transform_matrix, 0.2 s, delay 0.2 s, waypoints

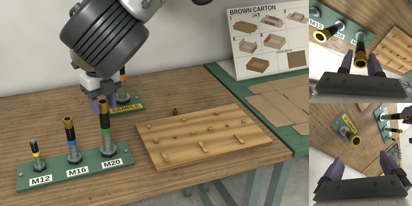R 481 -1 301, -8 41 -91, -25 87 41, 94. L 354 290 186, 0 0 -100, -51 -86 0, 40. Base. Camera -68 915 672, 33 -77 -55, -92 -39 -1
right matrix: -0.964 -0.254 -0.079 0.481 -0.264 0.874 0.408 -0.001 -0.035 0.414 -0.909 0.301; gripper: 0.094
left matrix: 0.857 -0.515 0.002 0.354 -0.515 -0.857 0.000 0.290 0.002 -0.001 -1.000 0.186; gripper: 0.040
base: 0.000 0.000 0.000

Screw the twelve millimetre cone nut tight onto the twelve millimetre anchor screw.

left matrix: 0.958 0.288 0.002 0.354 0.288 -0.958 0.000 0.290 0.002 0.000 -1.000 0.189
